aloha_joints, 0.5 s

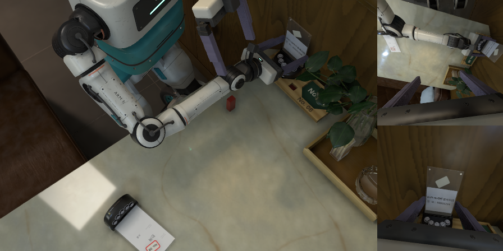R joints 49 9 -80 89 -139 16 9, 451 252 101, 29 92 -25, 96 -30 0, 95. L joints 120 7 -76 93 -83 100 -87, 421 -48 387, 42 -8 -91, -6 99 -12, 128. Torso joints 271. Base. Camera 754 -599 1216, -33 34 -88, 80 60 -6
[2.099, 0.125, -1.320, 1.620, -1.454, 1.748, -1.515, 1.00, 0.855, 0.164, -1.392, 1.549, -2.432, 0.274, 0.158, 0.74, 0.271, 0.000, 0.000, 0.000]

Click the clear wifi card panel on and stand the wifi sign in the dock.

[2.098, 0.125, -1.319, 1.620, -1.454, 1.748, -1.515, 1.00, 0.848, 0.163, -1.400, 1.535, -2.430, 0.257, 0.149, 0.66, 0.271, 0.000, 0.000, 0.000]
